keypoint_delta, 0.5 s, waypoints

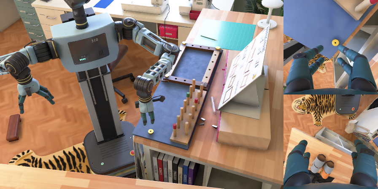R -532 832 866, 0 100 0, 94 0 34, 112, tips 19 -66 131, 19 66 131, -19 66 131, -19 -66 131. L -63 1023 913, 0 100 1, 19 1 -98, 35, tips 19 26 131, 19 -26 131, -19 -25 132, -19 25 131. Base. Camera 2049, -6 69 73, 100 9 0

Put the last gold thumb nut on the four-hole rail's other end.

R500500500t500500500i500500500m500500500r500500500 L494548478509500505491501491i500500500m500500500r500500500 B500500500
